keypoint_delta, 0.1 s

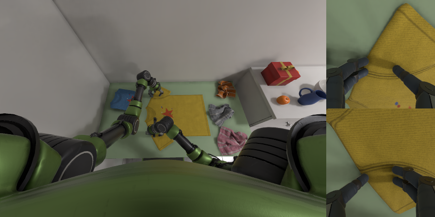R -59 803 178, 0 100 0, 100 0 4, 44, tips 0 -32 146, 12 30 146, -12 30 146. L -62 800 514, 0 100 0, 100 0 -2, 45, tips 0 32 146, 12 -31 147, -12 -31 147. Base. Head 0 64. Camera 1603, 0 90 43, 100 0 0

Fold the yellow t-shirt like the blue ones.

R500502500496501499505501500t500500500i500500500m500500500 L500503500495500500504500500t500500500i500501501m500501501 B500500500
